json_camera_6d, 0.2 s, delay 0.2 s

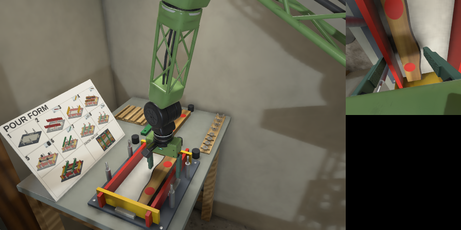R -31 195 849, 0 86 51, -91 -21 35, 98. Base. Camera 663, 0 -86 -51
{"arm": {"position": [-0.031, 0.195, 0.849], "rotation": [-0.409, 0.469, -0.783, -0.913, -0.208, 0.352], "gripper": 0.098}, "base": [0.000, 0.000, 0.000]}

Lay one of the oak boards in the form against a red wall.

{"arm": {"position": [-0.016, 0.214, 0.853], "rotation": [-0.409, 0.469, -0.783, -0.912, -0.209, 0.352], "gripper": 0.098}, "base": [0.000, 0.000, 0.000]}
